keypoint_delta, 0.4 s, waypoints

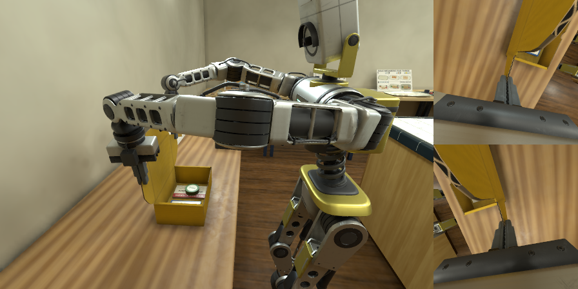R -178 317 818, 1 99 -14, -99 3 16, 2. L -204 316 493, 3 99 14, 100 -3 0, 2. Base. Camera 517, 0 40 92, 100 1 0

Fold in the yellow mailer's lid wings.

R530498487477502499493501513 L531499508479501505493501489 B500500500
